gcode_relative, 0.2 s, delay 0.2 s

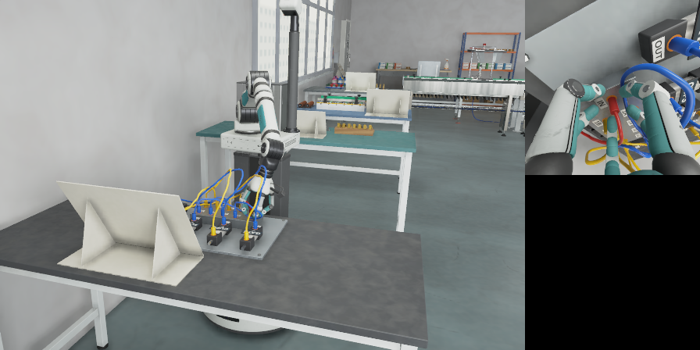R 634 314 887, 11 -27 -96, 34 -89 29, 47, tips 0 -31 147, 28 -9 146, 19 25 147, -19 26 146, -30 -10 147. Base. Camera 2033 1015 1499, -87 -41 -29, -43 90 1

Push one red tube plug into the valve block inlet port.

G91 G1 X-1.2 Y2.2 Z10.0 A0.0 B0.0 C0.0 S50.2
M100 (ring) 0.8 0.0 1.1
